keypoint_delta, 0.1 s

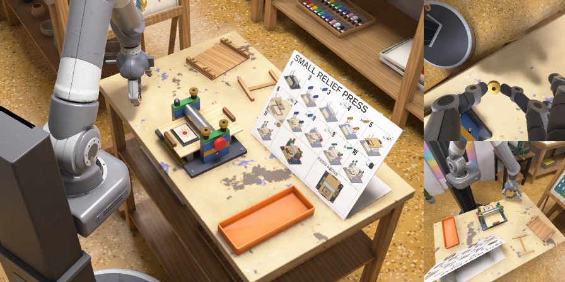R -245 1232 1436, 0 100 1, 1 -1 100, 23, tips 0 -25 175, 30 109 169, 0 21 178, -30 110 169. Base. Camera 1305, 0 71 71, 100 0 0

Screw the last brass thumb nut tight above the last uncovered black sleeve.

R522476486509500514490501482t500508497i500492505m500487496r500497502 B500500500
